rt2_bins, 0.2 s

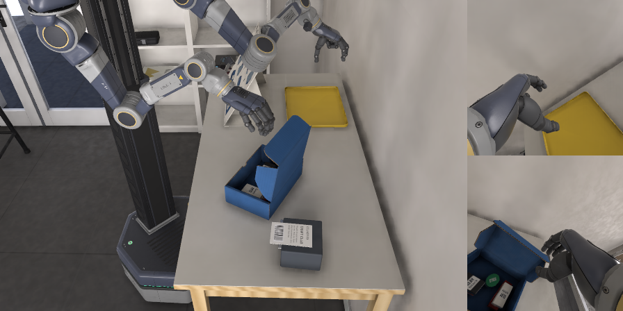R 514 106 1097, 26 11 -96, 88 38 28, 36, tips 15 22 125, 21 72 126, 4 72 125, -12 73 121, -27 74 109. L 335 642 1052, 6 6 -100, -71 -70 -9, 83, tips 15 2 124, 24 -95 125, 6 -95 125, -10 -41 66, -22 -39 59. Base. Camera 1172 -515 1768, -60 47 -65, 65 76 -5

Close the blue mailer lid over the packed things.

0 151 153 130 126 136 117 161 128 128 128 128 128 128 128 128 128 128 128 128 128 128 128 128 128 128 128 128 128 36 128 128 128 128 128 128 128 128 128 128 128 128 128 128 128 128 128 128
